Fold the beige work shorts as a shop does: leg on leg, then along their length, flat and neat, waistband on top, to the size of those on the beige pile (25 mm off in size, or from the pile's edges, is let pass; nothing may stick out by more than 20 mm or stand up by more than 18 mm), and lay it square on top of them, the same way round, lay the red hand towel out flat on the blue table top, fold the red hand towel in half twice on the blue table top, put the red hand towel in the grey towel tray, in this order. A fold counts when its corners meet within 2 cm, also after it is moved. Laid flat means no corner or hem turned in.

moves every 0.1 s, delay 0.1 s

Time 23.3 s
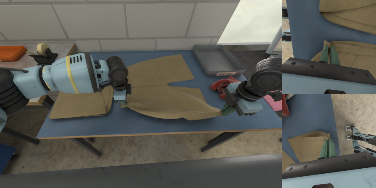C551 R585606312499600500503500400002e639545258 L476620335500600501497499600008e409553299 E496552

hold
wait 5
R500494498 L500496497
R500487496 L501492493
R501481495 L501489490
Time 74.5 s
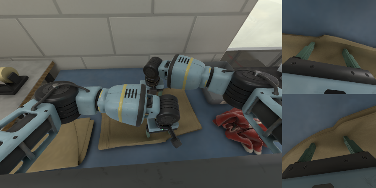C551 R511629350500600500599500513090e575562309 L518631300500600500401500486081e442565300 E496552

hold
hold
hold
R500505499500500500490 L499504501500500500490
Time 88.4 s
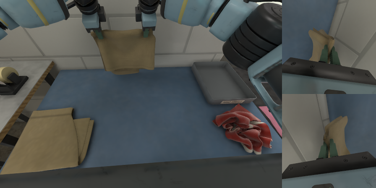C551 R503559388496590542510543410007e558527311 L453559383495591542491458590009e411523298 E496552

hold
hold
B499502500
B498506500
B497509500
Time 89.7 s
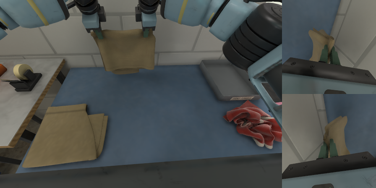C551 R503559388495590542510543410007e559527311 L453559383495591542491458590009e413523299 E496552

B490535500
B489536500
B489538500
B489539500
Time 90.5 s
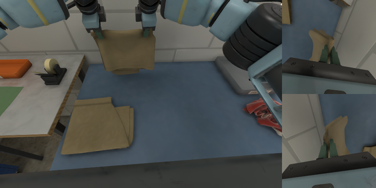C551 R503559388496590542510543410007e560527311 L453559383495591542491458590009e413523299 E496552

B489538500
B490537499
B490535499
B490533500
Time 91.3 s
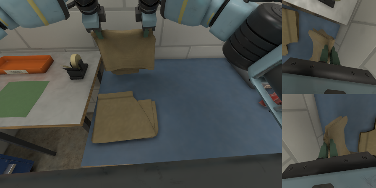C551 R503559388496590542510543410007e559527311 L453559383495591542491458590009e413523299 E496552

B495519500
B495516500
B496512500
B498508500
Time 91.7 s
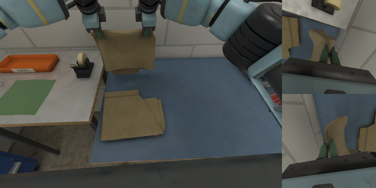C551 R503559388496590542510543410007e559527311 L453559383495591542491458590009e412523299 E496552

B499504500
hold
hold
hold
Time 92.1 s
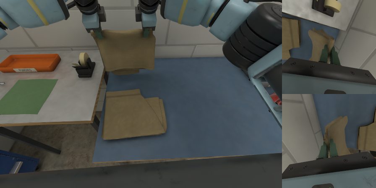C551 R503559388496590542510543410007e558527311 L453559383495591542491458590009e411523298 E496552

hold
hold
hold
hold
hold
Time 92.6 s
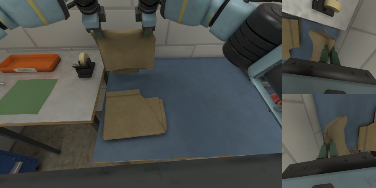C551 R503559388496590542510543410007e558527311 L453559383495591542491458590009e411523298 E496552

hold
hold
hold
hold
hold
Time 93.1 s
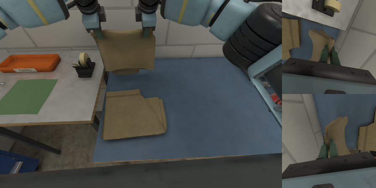C551 R503559388496590542510543410007e558527311 L453559383495591542491458590009e411523298 E496552

hold
hold
hold
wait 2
R499503503 L500503503501500500500
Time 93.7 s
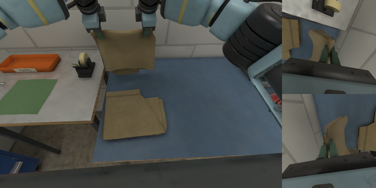C551 R503559388496590542510543410007e558527311 L453559383495591542491458590009e411523298 E496552

R499506506501501500500 L499506506502500500500
R498508507502500500500 L499509507502500500500
R498508507503500501500 L498508507502500500500
R498509506503500501500 L498508506503500500500
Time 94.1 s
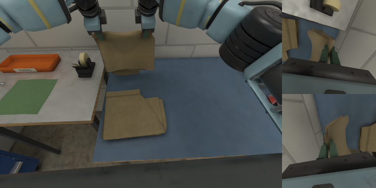C551 R503561390495590544510544411007e556528311 L453562385495590544490456589009e412525299 E496552

R499510505503500500500 L499509506503500500500
R498510504503500500500 L499511505503500500500
R499511504 L499511504503500500500
R499511503502500501500 L499510502503500500500
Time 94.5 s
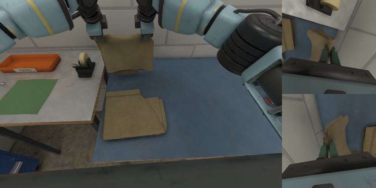C551 R502566393495588548510548413007e557531311 L452567387495588547490452587009e411528299 E496552

R499511501503500501500 L499511501
R500511498 L499511499502500501500
R501511496502500500500 L501511496
R501510492502500500500 L501510491502500500500
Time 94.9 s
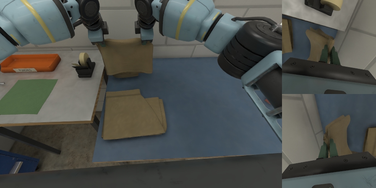C551 R502571393494587550509550414007e559534312 L452571387494586550491449586009e409530299 E496552

R501510488 L501510487
R502510484501501500500 L501510484501500500500
R502510482501500500500 L502510482501500501500e487502495
R502510482502500501500e518502499 L502510482502500501500e487500495
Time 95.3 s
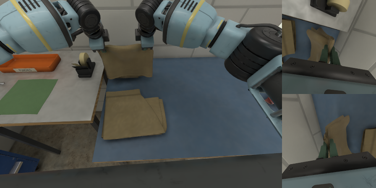C551 R502575387495585552509552415007e565537312 L453576382494585552490448585009e404532297 E496552

R502510483 L502510483
R502508483502500500500 L502510483502500500500
R502510483502500500500 L502511483502500500500
R502509482502500501500 L502509482502501500500
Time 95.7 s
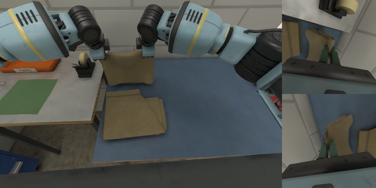C551 R503580380494584554509554417007e572538311 L454581374494584554491445583009e399533295 E496552

R502509481502500501500 L502509481502500500500
R502508481502500500500 L502509481502500500500
R502507482502500500500 L502508481502500501500
R502507481503500500500 L502507481502500501500
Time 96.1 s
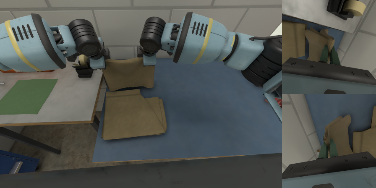C551 R504584371494582557509557419007e579541310 L455585365494582557491443581009e393536292 E496552

R502507481503500500500 L502507481503500500500e492500495
R502507481502500501500 L502507481503500500500
R502506481502500501500 L502506481503500500500
R502506482503500500500 L502506482502500501500
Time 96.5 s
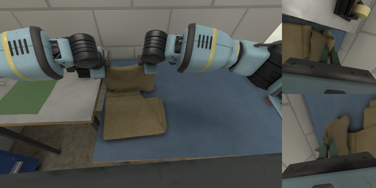C551 R505587363493580560509560421007e583543309 L456588357494579561491439579009e390537290 E496552

R501506483503500500500e505500499 L501506483502500501500
R502506484503501500500 L501507485503500500500
R502506485 L501507485503500500500
R501506487502500501500 L501506487502500501500
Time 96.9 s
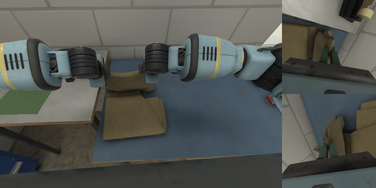C551 R506589356494577563508563423007e585543309 L456590351493577563491436577009e388538289 E496552

R501507488503500501500 L502507488502500501500
R502507489 L502507489502500500500
R501506489502500500500 L501506489502500500500
R501505490502500500500 L501506491502500500500
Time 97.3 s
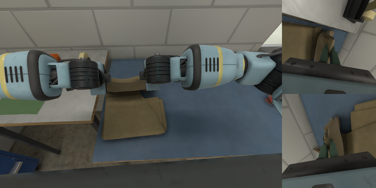C551 R506592351493575566508566425007e587546308 L457593345493575566492434575009e387541288 E496552

R501506491502500500500 L501506491502500501500
R501505493502500500500 L501505493502500501500
R501504494 L501504494502500500500
R500502497501500500500 L500503497
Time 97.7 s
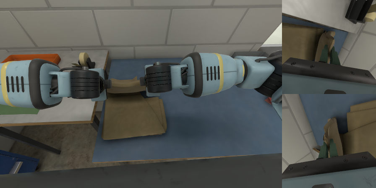C551 R507595347493574567508568427007e587548308 L457595342493573568492432573009e387543288 E496552

R500501499
L500500500
hold
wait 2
R500501497501500501500 L501501496
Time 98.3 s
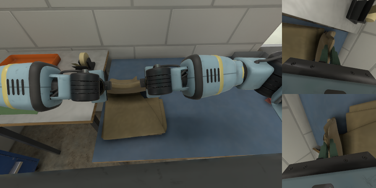C551 R507595347493573568508568427007e587548308 L457596342493573568492432573009e387543288 E496552

R501503493 L502503493501501501500e502498501
R502505490502500501500 L502505490502501501500
R501505489 L501505489502500500500
R501507487502500500500 L501507488502500500500
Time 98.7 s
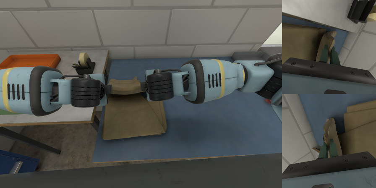C551 R507597344492572569507569428007e588549307 L458597339493572569493431572009e387543288 E496552

R501507487503500500500 L501507487502500501500
R501508486 L501508486502500501500
R502508485502500500500 L502509485503500500500
R501509484503500500500e499505500 L502509485503500500500
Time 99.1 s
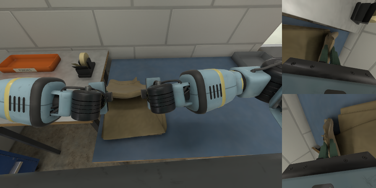C551 R508601338492570571507572431007e588553307 L458601332493569572493428569009e387547288 E496552

R501509484503500501500 L501509484503500501500
R501509484503500501500 L501509484503500501500
R502510485503500500500 L502510485503500500500
R502511484504500500500 L502511485503500500500
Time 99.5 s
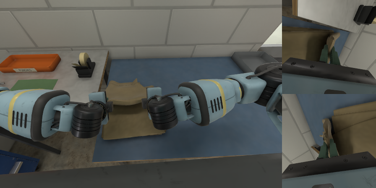C551 R509605331492566574507575434007e587556306 L459605326492566574493425566009e388552288 E496552

R502510484504500501500 L502511485504500501500
R502511484504500501500 L502511484504500501500e507511503
R502511485504500500500 L502510485504500500500e507510502
R501510486504500500500 L501510486504500500500
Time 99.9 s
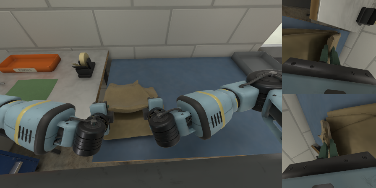C551 R509610325491562578507579439007e586562306 L460610319492562578494422562009e391557289 E496552

R501509486503500501500 L501510486503500501500
R501509486503500501500 L501510486503500501500
R501509487503500500500e493508500 L502509487503500500500
R501508488503500500500 L501508488503500500500
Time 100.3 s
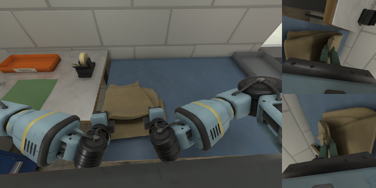C551 R510614319491558581506581442007e583566305 L460614314491558581494419558009e393562289 E496552

R501507488503500501500 L501507489503500500500
R501506489502500501500 L501506489503500500500
R501506490502500500500 L501505490
R501505491502500500500 L501505491502500501500
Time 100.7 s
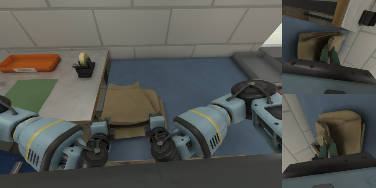C551 R510616315490556583506583445007e582569304 L461617310491555583494417555009e395566289 E496552

R501505492502500500500 L501505492502500501500
R501504493502500500500 L501504493
R500503494 L501504494501500500500e505503501
hold
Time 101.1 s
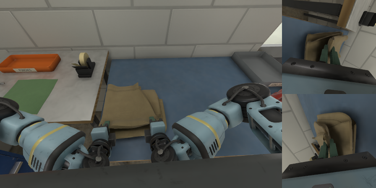C551 R511618312490553584506585447007e580573303 L461619306491553584495415553009e398569289 E496552

hold
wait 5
R501500499
R501500498501501500500 L500500498
R502501497 L500501497
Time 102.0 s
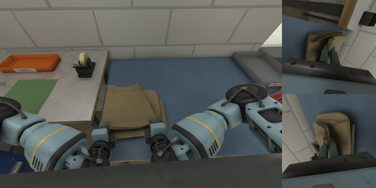C551 R511618311490553584506585447007e580573303 L461619306491553584495415553009e398569289 E496552

R501501496499500500500 L501501495
R501501495 L501501495499500500500
R501502494499500500500 L501501494
R501502493499500500500 L501502494498500500500
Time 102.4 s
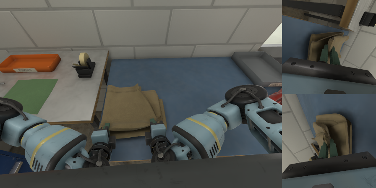C551 R511619310491554584506584446007e580574303 L461620304491554584495416554009e398571289 E496552

R501502493498500500500 L501502493
R501502493 L501502493499500500500
R501502494499501500500 L501503494499500500500
R501502494e496501501 L501503494498500500500
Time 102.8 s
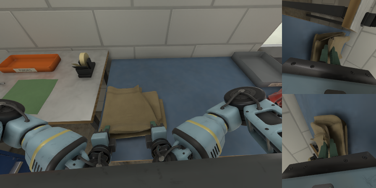C551 R512620307491556583506583445007e580576302 L462621301491556583494417555009e399572289 E496552

R501502495499500499500 L501502494
R501502496 L501503494
R500501497499500500500
hold
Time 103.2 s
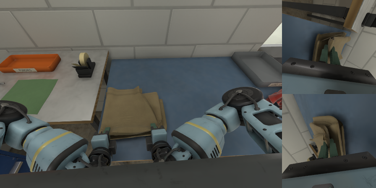C551 R512621305492556582506583444007e579576302 L462621300491556582494417556009e400573288 E496552

hold
hold
L500500498
R500499499500500500508 L500499498498500500510
R500497499 L500497497499500500507
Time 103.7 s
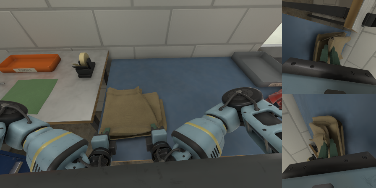C551 R512621305492557582506582443011e579576302 L462621300491557582494418556009e400573288 E496552

R500496497499500500508 L501496496499501500510
R500494498500500500500 L502496497e493512491
R500496498500500500497 L500496498e487523480
R500498499 L498498499e489518483
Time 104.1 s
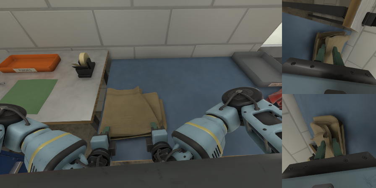C551 R512619304492557582506582443023e578575302 L462619299491558581495418557024e399575287 E496552

hold
hold
hold
hold
